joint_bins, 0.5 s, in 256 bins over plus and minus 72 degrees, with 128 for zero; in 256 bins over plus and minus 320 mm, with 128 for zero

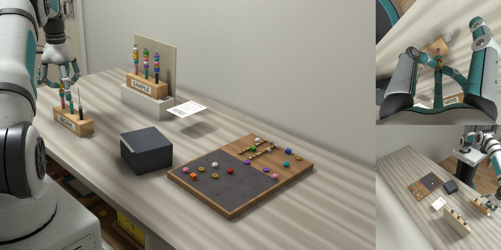R joints -55 52 56 0 72 53, 466 575 123, 0 0 -100, 100 2 0, 12, tips 0 -14 132, 89 -29 145, 8 12 131, -8 11 132, -89 -29 145. Torso joints 614. Base. Camera -111 -565 622, 64 62 -46, 71 -70 3

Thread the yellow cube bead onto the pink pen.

128 129 128 128 127 128 0 128 128 128 128 128 128 128 128 128 128 128 128 128 128 128 128 128 128 128
